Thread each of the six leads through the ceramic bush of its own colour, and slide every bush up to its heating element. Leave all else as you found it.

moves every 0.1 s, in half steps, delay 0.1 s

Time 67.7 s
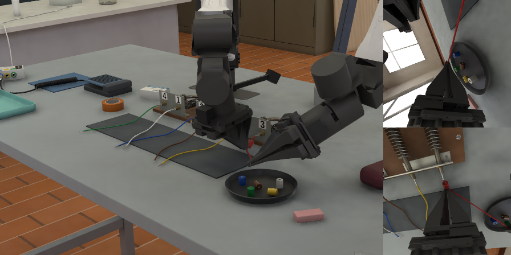C519 R522613544509599506563499422005 L519602505413537467546585474001

R496470509496498499500 L495480476494488507500
R503450515495494495500 L495482474499486506500
R504446519493494493500 L497482475
L497482475499486506500
hold
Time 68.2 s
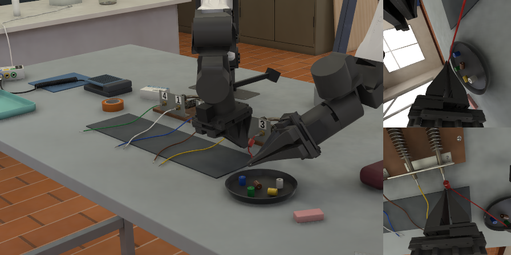C519 R522611545510599506564498423004 L519602504414538465547585475001

hold
hold
hold
hold
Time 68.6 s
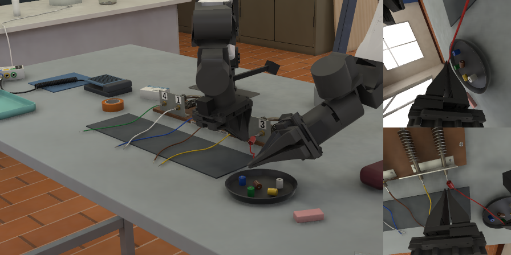C519 R522610546511599506565497424004 L519602504415538464548585476001

hold
L494482489
hold
hold
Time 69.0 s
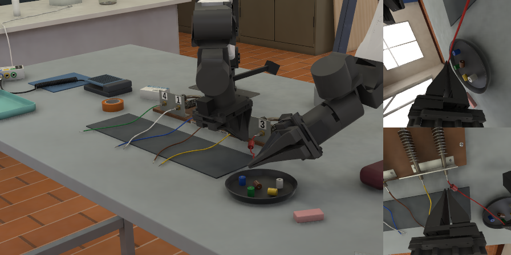C519 R522609546511599506565497424004 L519602504415538464548585476001

hold
hold
hold
hold
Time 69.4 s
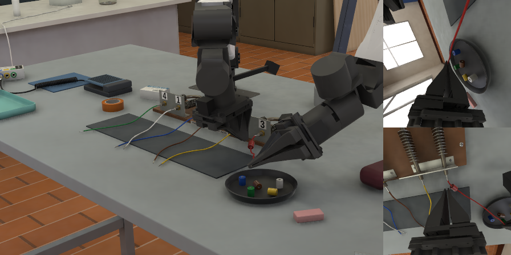C519 R522609546511599506565497424004 L519602504415538464548585476001

hold
hold
R500482508498488502500 L495484487499494506500
R499486514501478506500 L495484483499492506500
R502488519500468508500 L495484483499490504500
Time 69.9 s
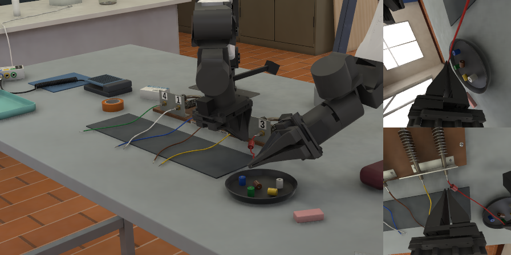C519 R522610546511599506566497425004 L519602504415538464548585477001

R500488520500464508500 L495484483
R504488519500460508500 L495484483499490506500
R507488518500458508500 L497484483499490506500
R505486517500458508500 L497486483501490506500
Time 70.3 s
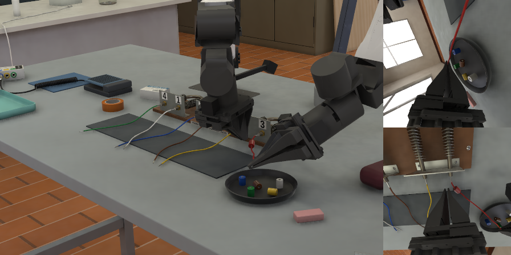C519 R523610548508599508575499434004 L520602503416538462548585478001

R503488515498460508500 L497486483
R500490512499468506500
L497486485499492506500
R494490509501486504500
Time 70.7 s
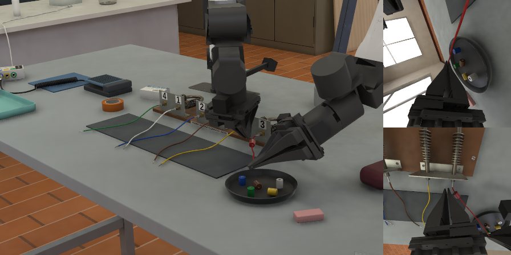C519 R525609549505600508585500447004 L520602502416538461548585479001

hold
hold
hold
hold
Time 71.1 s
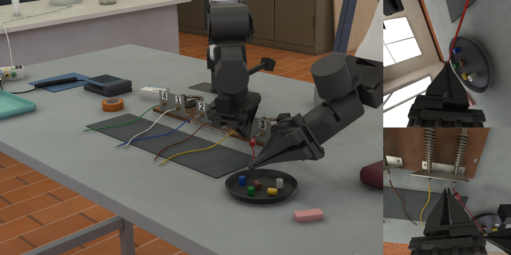C519 R524609549504600508586500450004 L520602502416538461548585480001

hold
hold
R493474494491498502500
R489460485482500500500 L498488489497494504500
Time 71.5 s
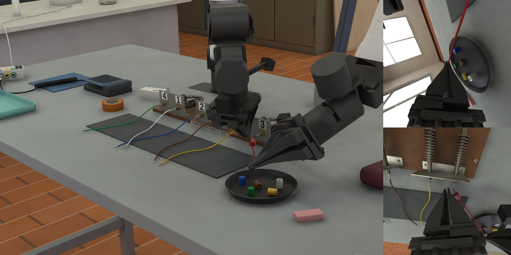C519 R524609549504600508586500450004 L520602502416538461548585480001

R487450483480500500500
R492442478476498499536 L500486490
R505440446465490503500 L513484495494494499500
R519444418456482505500 L529476498491496496500
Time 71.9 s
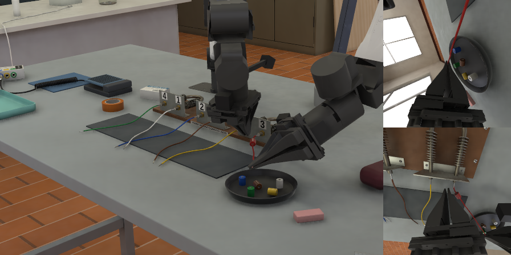C519 R524606549505600505586499449018 L520602502416538461548585480001

R529440396447478508500 L541460500487496493500
R534442393447476510500 L549444502483496493500
R530476422465480509500 L549434500481496494500
R519512459486486509500 L551438498481494492500
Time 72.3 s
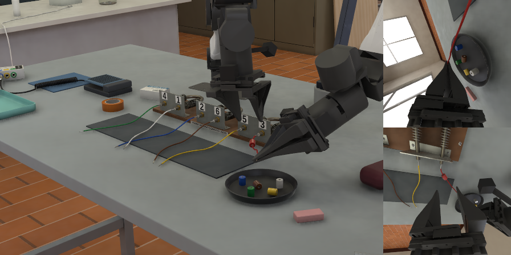C519 R527593535503597478590487458040 L523596503416536459548584476001

L556450497484494491500
L558460495484494489500
L555462493486492489500
L547464489486492491500
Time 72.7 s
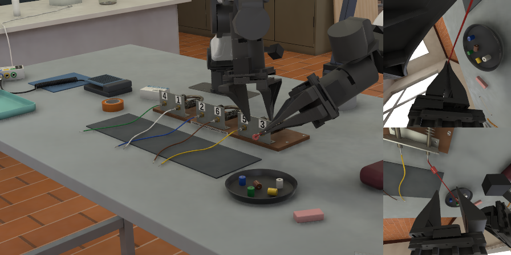C519 R529595533502597476592488462040 L528586505416532457548582469001

L535472487
hold
hold
hold
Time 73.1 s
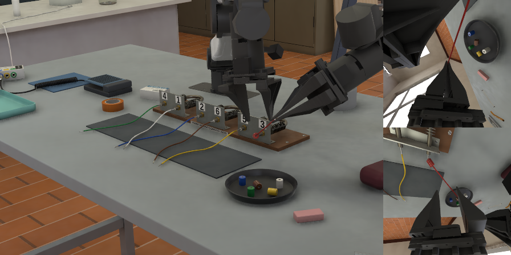C519 R529595533502597476592488462040 L531583506416534457550580466001

hold
hold
hold
hold
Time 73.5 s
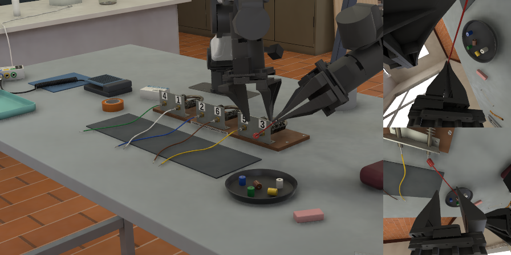C519 R529595533502597476592488462040 L531584506417535457550579466001

hold
hold
hold
hold
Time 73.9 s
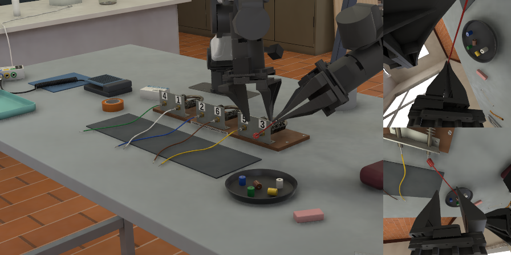C519 R529595533502597476592488462040 L531584506417535457550579466001

R495528503507506504492 L503498476495498503500
R496548511516514503500 L493510474497504505500
R497578524528522504500 L489514463499506506500
R497608536538530504500 L485516452500506508500
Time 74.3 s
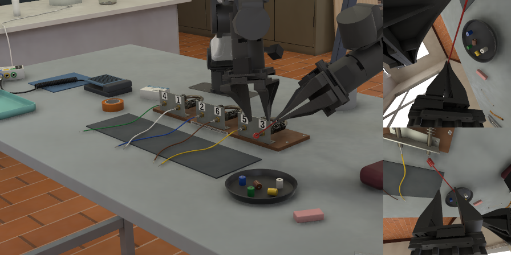C519 R529595533502597476591488460032 L531585506416535459550580466001

R500618543545530501500 L488504449498506510500
R501604545541530498475 L483488452495506515500
R492564537532532494500 L474482458494506517500
R484520529520534490500 L465484462496502520500
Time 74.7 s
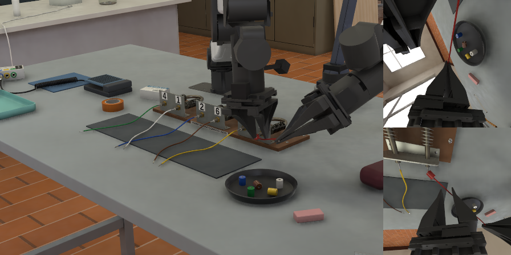C519 R530608536501600490586494449005 L531593503415540464551581470001

R472500529517536487500 L453484462496500520500
R461488531517536487500 L442482466496498520500
R458478536517536487500 L435482468494494519500
R460472539516534489500 L431480470492490519500
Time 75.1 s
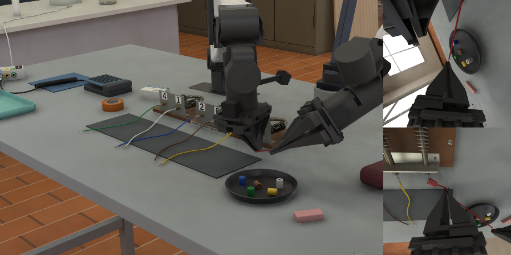C519 R526612537505600496577494436005 L528599504414541471549583473001

R466478546520532490500 L435482477490488518500
R475484544520528490500 L444490483493488515500
R484484538 L459490480
R491482533
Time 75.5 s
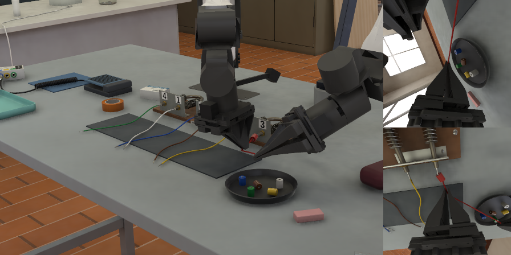C519 R521612540509600501567495426005 L521601506412539472546584473001

hold
hold
hold
L482474468
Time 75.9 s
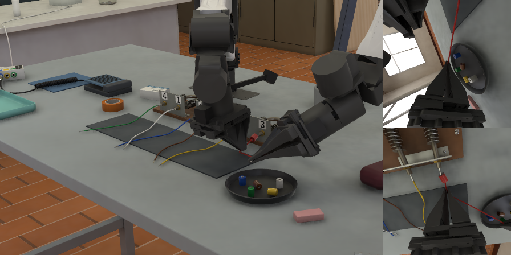C519 R521613542511599503565495424005 L520602506412539472546585473001

hold
hold
hold
hold
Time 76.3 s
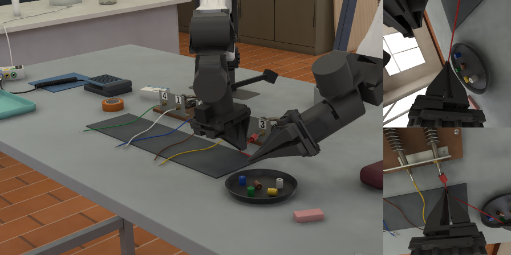C519 R521612541511599503565495424005 L520602506412538471546585473001

hold
hold
hold
R501478516505500497500 L487458473488492510500
R504480511501498494500 L491444476484492511500
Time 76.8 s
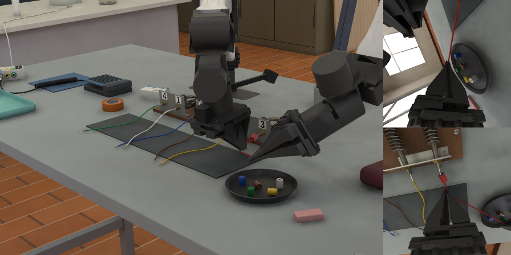C519 R521613541511599503565495424005 L519602506412538471546585473001

R506480511504498493500 L491434474479492512500
R507478516504496493500 L494426470477492514500
L494428470
hold
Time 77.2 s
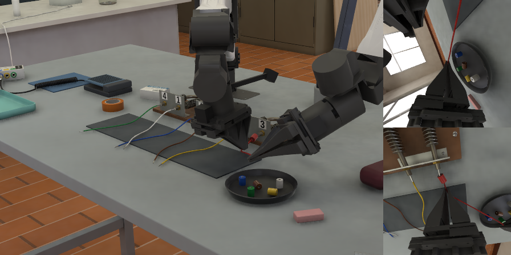C519 R522612541513599502565493424005 L519599506412536470545585471001

hold
hold
hold
R498482518
